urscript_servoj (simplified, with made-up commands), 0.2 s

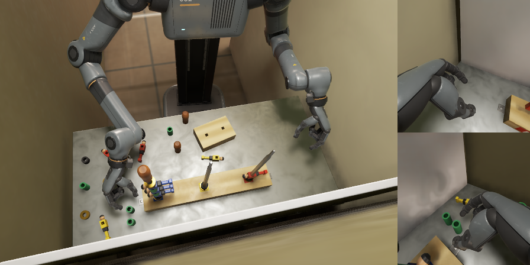R joints 8 49 -32 101 4 -54 126, 617 -317 73, 51 40 -76, 47 -87 -14, 30, tips 16 14 124, 26 78 125, 6 44 75, -13 40 67. L joints -18 22 1 132 10 -71 73, 482 336 151, 38 -43 -82, -63 -77 11, 32, tips 17 -13 123, 27 -80 125, 6 -44 75, -13 -40 66. Torso joints 615. Camera 770 -117 949, -40 8 -91, 10 99 4
right: servoj([0.1363, 0.8472, -0.5580, 1.7558, 0.0683, -0.9469, 2.2010])
right: rq_move(175)
right: set_thumb([0.016, 0.014, 0.124])
right: set_index([0.026, 0.078, 0.125])
right: set_middle([0.006, 0.044, 0.075])
right: set_ring([-0.013, 0.040, 0.067])
left: servoj([-0.3099, 0.3779, 0.0255, 2.3015, 0.1677, -1.2400, 1.2806])
left: rq_move(170)
left: set_thumb([0.017, -0.013, 0.123])
left: set_index([0.027, -0.080, 0.125])
left: set_middle([0.006, -0.044, 0.075])
left: set_ring([-0.013, -0.040, 0.066])
set_torso([0.615])

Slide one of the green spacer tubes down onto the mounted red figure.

right: servoj([0.1635, 0.8202, -0.5584, 1.6931, 0.0529, -0.9425, 2.2112])
right: rq_move(176)
right: set_thumb([0.016, 0.015, 0.124])
right: set_index([0.026, 0.077, 0.125])
left: servoj([-0.3113, 0.3778, 0.0260, 2.3028, 0.1684, -1.2396, 1.2803])
left: set_index([0.026, -0.080, 0.125])
